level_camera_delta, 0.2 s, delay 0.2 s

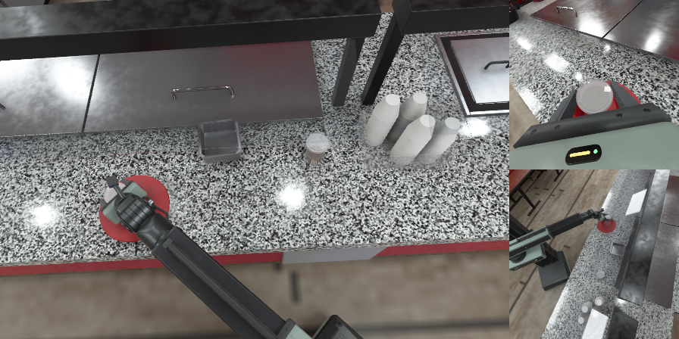R -454 895 362, -59 65 49, 64 -1 77, 72. Camera 1015, -4 90 43, 100 4 0

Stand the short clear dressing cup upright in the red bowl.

R500546500500500500490
